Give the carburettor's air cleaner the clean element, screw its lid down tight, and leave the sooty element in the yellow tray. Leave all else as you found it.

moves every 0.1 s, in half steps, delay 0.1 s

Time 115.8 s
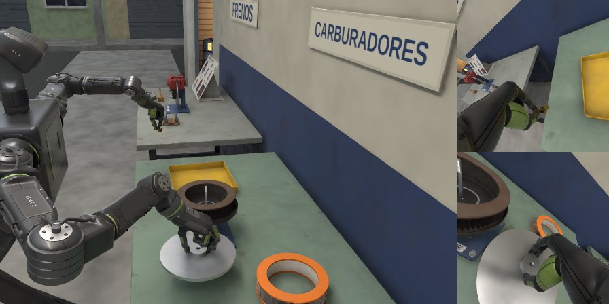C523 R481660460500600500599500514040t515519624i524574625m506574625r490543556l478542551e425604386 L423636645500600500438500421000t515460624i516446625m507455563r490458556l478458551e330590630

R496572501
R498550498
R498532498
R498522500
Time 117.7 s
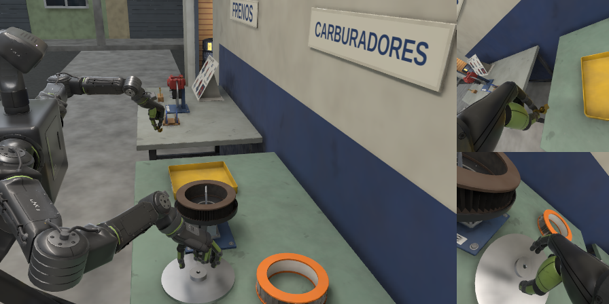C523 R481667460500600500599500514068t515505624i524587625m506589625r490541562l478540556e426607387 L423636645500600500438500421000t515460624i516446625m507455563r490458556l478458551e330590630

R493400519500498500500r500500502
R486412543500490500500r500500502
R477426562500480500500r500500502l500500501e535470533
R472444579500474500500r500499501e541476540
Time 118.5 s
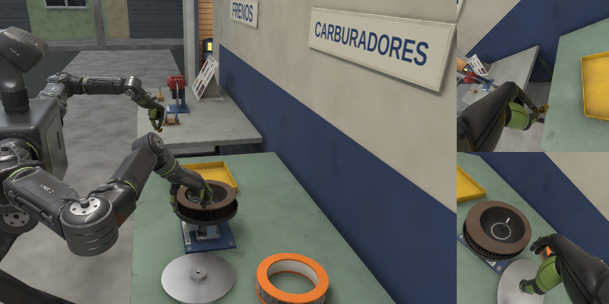C523 R473637484500600500593500537065t515507624i524587625m506586625r490540566l478540559e438598400 L423636645500600500438500421000t515460624i516446625m507455563r490458556l478458551e330590630

R472488579502470500500
R478502556500482500500
R487516532
R492514513502500500500
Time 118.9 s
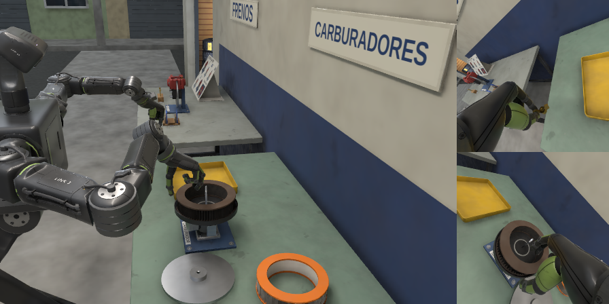C523 R468634502500600499584500554065t515507624i524587625m506586625r490540566l479539559e446597412 L423636645500600500438500421000t515460624i516446625m507455563r490458556l478458551e330590630

R496504503
hold
hold
hold
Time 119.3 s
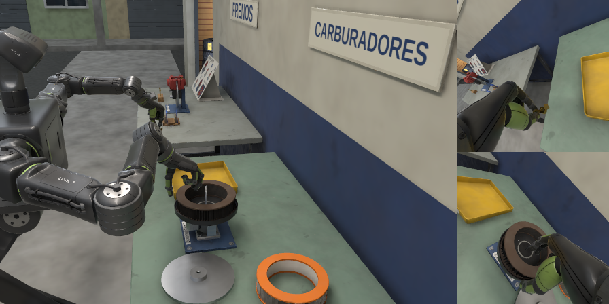C523 R467636504500600500584500554065t515507624i524587625m506586625r490540566l479539559e447598414 L423636645500600500438500421000t515460624i516446625m507455563r490458556l478458551e330590630

R500514498t500505500i500495500m500495500
R498530498
R497538496i500495500m500495500e498516498
R497540496t500504500i500495500m500495500e497514496
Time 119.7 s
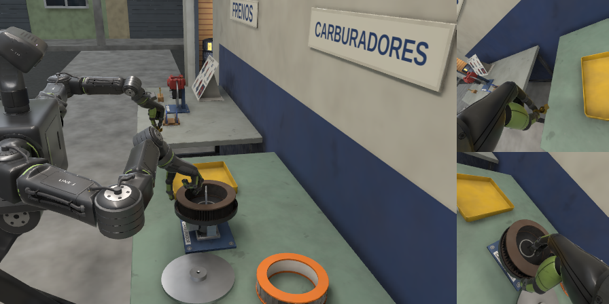C523 R467641504500600500584500554057t516511625i524582625m506582625r490540566l479539559e446600414 L423636645500600500438500421000t515460624i516446625m507455563r490458556l478458551e330590630

R500536498t499504500i500495500m500495500
R500530498i500495500m500495500
R498516498t500504500i500495500m500495500
R497504496t500504500i500495500m500495500
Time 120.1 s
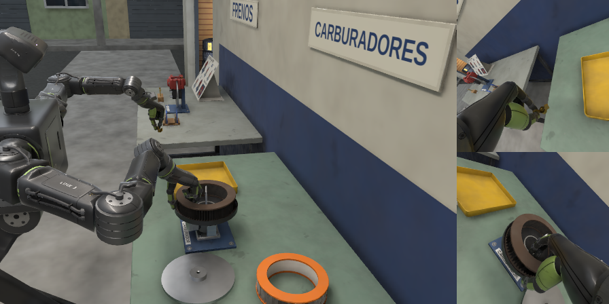C523 R467648504500600500584500554047t515514625i524577625m506576625r490540566l479539559e446603413 L423636645500600500438500421000t515460624i516446625m507455563r490458556l478458551e330590630

Rt500504500i500495500m500495500
Rt500504500i500495500m500495500
Rt500504500i500495500m500495500
Rt500505500i500495500m500495500
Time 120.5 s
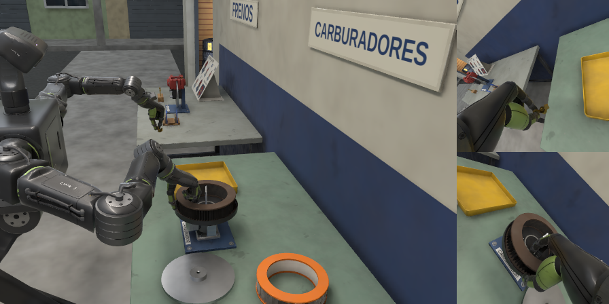C523 R467649504500600500584500554037t515519625i524571625m506570625r490540566l479539559e446604413 L423636645500600500438500421000t515460624i516446625m507455563r490458556l478458551e330590630

Rt500505500i500494500m500495500
Rt500505500i500494500m500495500
Rt500505500i500494500m500495500
Rt500505500i499500500m500495500
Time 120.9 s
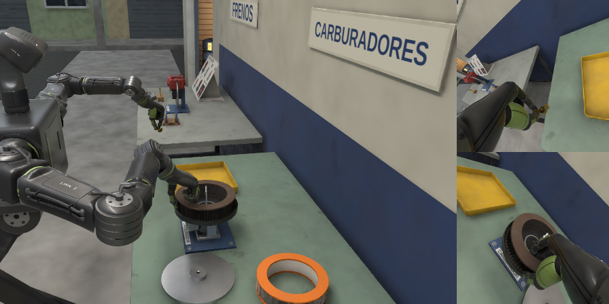C523 R467649504500600500584500554025t515524625i524564626m506564625r490540566l479539559e446604413 L423636645500600500438500421000t515460624i516446625m507455563r490458556l478458551e330590630

Rt500501500m500497500
Rt501510497i499494498m500496498r500500499l500500499
Rt501519494i499489497m499492496r500500497l500500497
Rt501516496i499491498m500493497l501500497
Rt501517495i499491497m500492496r500500497
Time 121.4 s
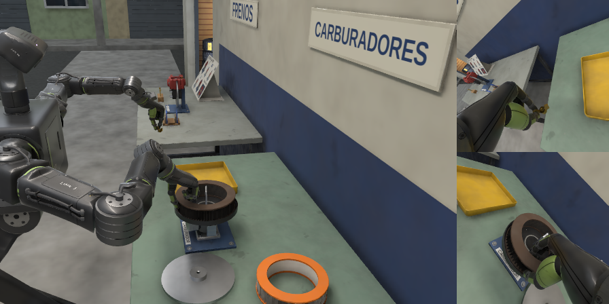C523 R467649504500600500584500554021t515526624i524563625m506562625r490540564l479539558e446604413 L423636645500600500438500421000t515460624i516446625m507455563r490458556l478458551e330590630

Rt501518495i499491497m500492496r500500497l501501497
R500496498i499490497
R500484498t502519494r500500497
R498468498t502520494r500500497l500500498
R498450500m499491496l500500498
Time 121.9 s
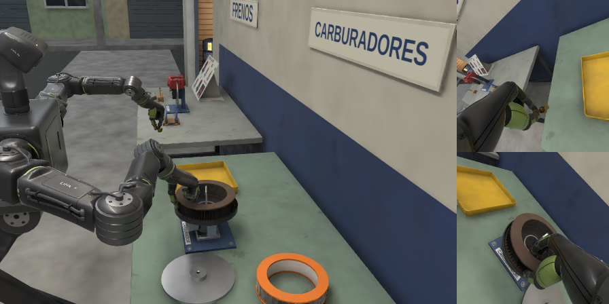C523 R467648504500600500584500554021t515527624i524563625m507562625r490540561l479540554e446603413 L423636645500600500438500421000t515460624i516446625m507455563r490458556l478458551e330590630

R499432504t502520494i498488496m499489496r500501497l500500498
R499418522500498498500t502522493i498486495m499487494l500501498
R497414545502494498500t503523493i497485495
R495432570502490498500m499487494r499501499
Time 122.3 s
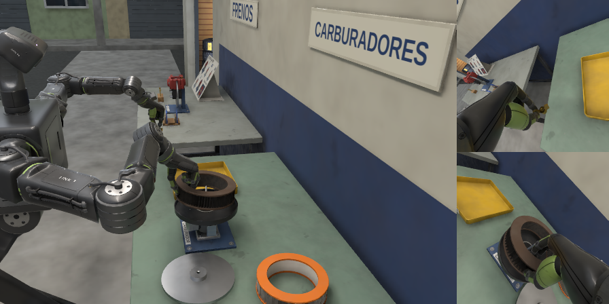C523 R467634506500600500584500555021t515528624i524564626m507563626r490541557l479540552e448596416 L423636645500600500438500421000t515460624i516446625m507455563r490458556l478458551e330590630

R493456586502488498500l500501499
R493478598504486497500t503523492r499501499
R493496600504484497500
R493516596504486497500
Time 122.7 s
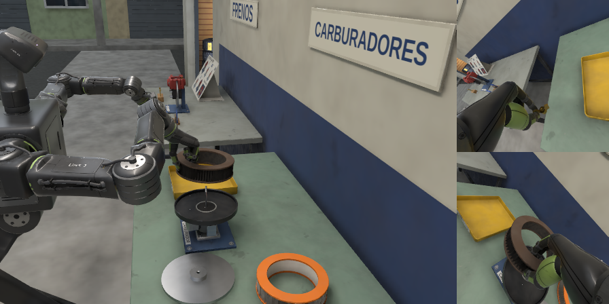C523 R466624525501600501578499562020t515528624i523564626m507563626r490542556l478542551e452591433 L423636645500600500438500421000t515460624i516446625m507455563r490458556l478458551e330590630

R492530592503486495500
R491546588503486495500
R493556582504486497500
R494564580504486497500
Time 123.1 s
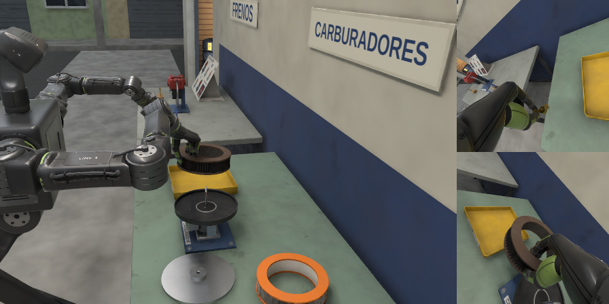C523 R465631547502600502571497570020t516528624i523564626m507563626r490542556l478542550e453593452 L423636645500600500438500421000t515460624i516446625m507455563r490458556l478458551e330590630

R496566578505486495500
R494566576505486495500
R494564576504486497500
R494564576504488497500
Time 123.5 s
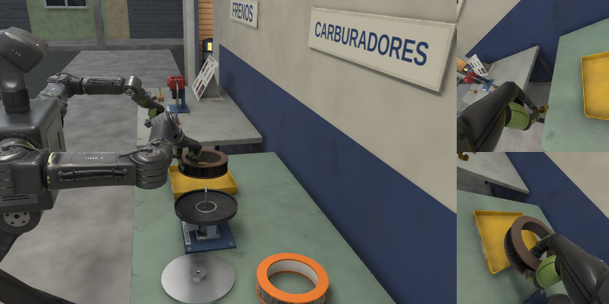C523 R465645565503600503563495578020t516528624i523564626m507563626r490542556l478542550e450601467 L423636645500600500438500421000t515460624i516446625m507455563r490458556l478458551e330590630

R495562572504488497500
R495550557504490497500
R496534539504492497500t502522493r500501500
R499516518
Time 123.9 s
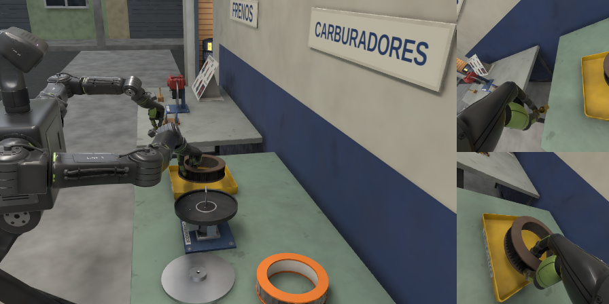C523 R464659581503600504556495583020t516528624i523564626m507563626r490542556l478542550e444608481 L423636645500600500438500421000t515460624i516446625m507455563r490458556l478458551e330590630

R500504502
hold
hold
R498516500502500498500
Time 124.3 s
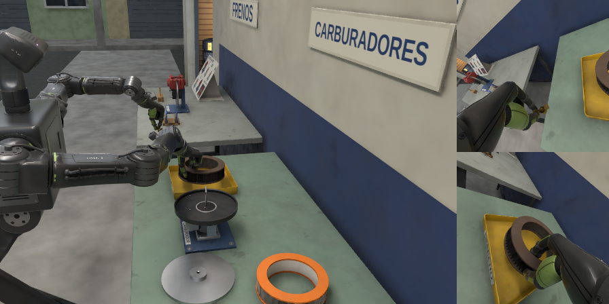C523 R464661583503600505554494584020t516528624i523564626m507563626r490543556l478542550e442609484 L423636645500600500438500421000t515460624i516446625m507455563r490458556l478458551e330590630

R496534503
R496538503
R496532503502498500500
R498528500
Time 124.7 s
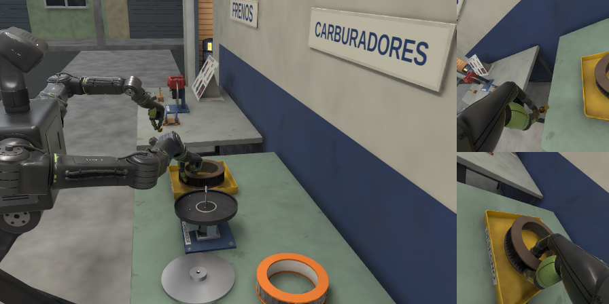C523 R464667584504600506554493584020t516528624i523564626m507563626r490543556l478542550e441612485 L423636645500600500438500421000t515460624i516446625m507455563r490458556l478458551e330590630

R498520500
R498508498
hold
hold
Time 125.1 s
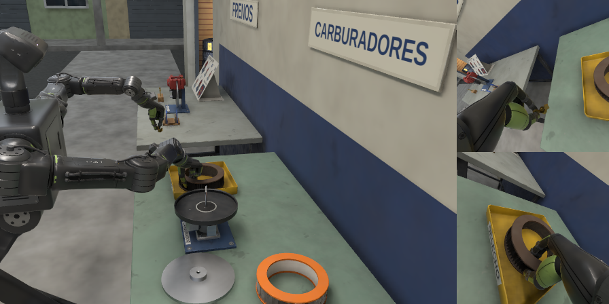C523 R464673585504600506553493584020t516528624i523563626m507563625r490543556l478542550e440615486 L423636645500600500438500421000t515460624i516446625m507455563r490458556l478458551e330590630

R498500498t501517495i499488496m499490495
Rt500506499i500496499m500497499
R497500496t500499500i500501500m500501500
Rt500497500i499504500m500503500
R499498496t500495500i499505500m500505500
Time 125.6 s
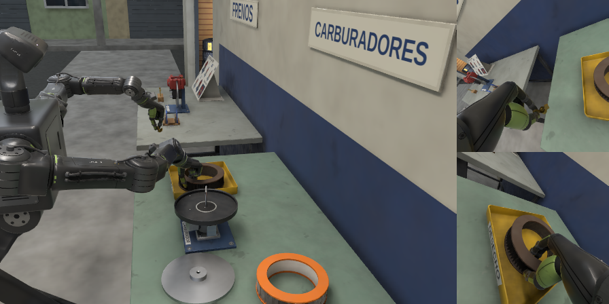C523 R464673585504600506553493584022t515526624i523564626m506563626r490543556l478542550e440615486 L423636645500600500438500421000t515460624i516446625m507455563r490458556l478458551e330590630

R500492498t500483500i500516499m500517499r500500503l500499503e496504503
R500470498t500484500i501519499m500521499r500499504
R499446494t500488500i501515500m500515500r500498507l501498506
R507424481i501506500r500499504l500499503
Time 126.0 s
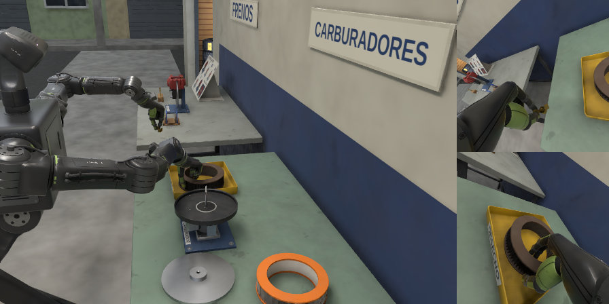C523 R464671585504600506553493584050t515513624i523578625m507578625r490542558l478541553e440615485 L423636645500600500438500421000t515460624i516446625m507455563r490458556l478458551e330590630

R515416463500502500500t500499500i500501500r500501504
R525422441500510502500r500500502l500500502 Lt501492498i502511496r500499500
R533434426498518502500r500500502
R536448418498520502500
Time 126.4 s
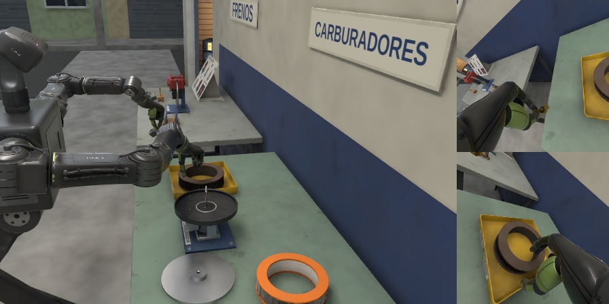C523 R467654577504600506556492582061t515509624i524584625m506585625r490542564l478540556e446606477 L423636645500600500438500421000t515461624i516446625m507455563r490458556l478458551e330590630

R537456413498520502500r500499501l501500502e523482430
R540460409498518502500r500499501e519486430
R540462409498518502500
R540460409498518502500r500500501
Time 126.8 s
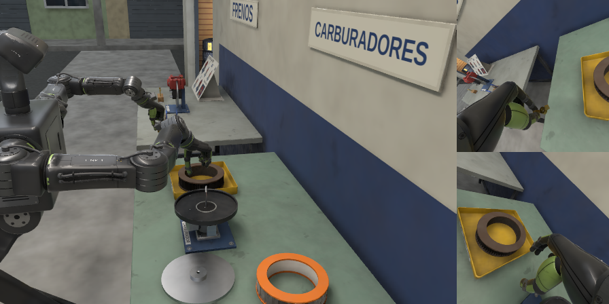C523 R475644559504600505568494573061t515509624i524585625m506584625r490540565l479540559e452601461 L423636645500600500438500421000t515461625i517447625m507455563r490457556l478458551e330590630

R538462409498518500500
R539460411498518500500
R539462411498518502500
R540466409498518502500
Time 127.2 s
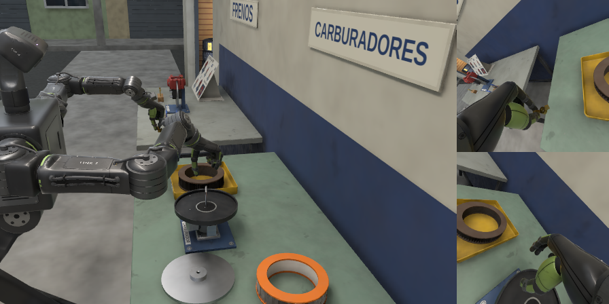C523 R484636539504600504577495563061t515509624i524585625m506584625r490540566l479540559e453597445 L423636645500600500438500421000t515461625i517447625m507455563r490457556l478458551e330590630

R542476406498520502500
R542488404498520500500
R542502406498520500500
R540518407498520502500
